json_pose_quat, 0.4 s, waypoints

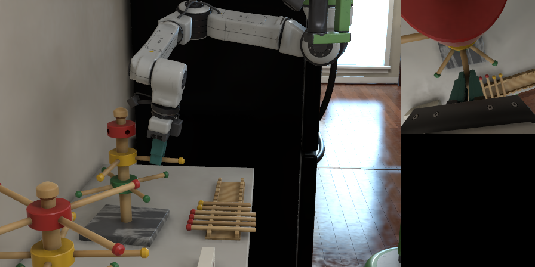R 806 64 204, 14 -19 -97, -43 -89 11, 11. Base. Camera 1017 1441 671, -22 -93 -28, -97 23 -1
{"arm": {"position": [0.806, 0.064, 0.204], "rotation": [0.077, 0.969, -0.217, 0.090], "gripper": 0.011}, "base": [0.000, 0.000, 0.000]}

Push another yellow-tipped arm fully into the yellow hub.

{"arm": {"position": [0.811, 0.061, 0.205], "rotation": [0.157, 0.963, -0.205, 0.077], "gripper": 0.000}, "base": [0.000, 0.000, -0.001]}
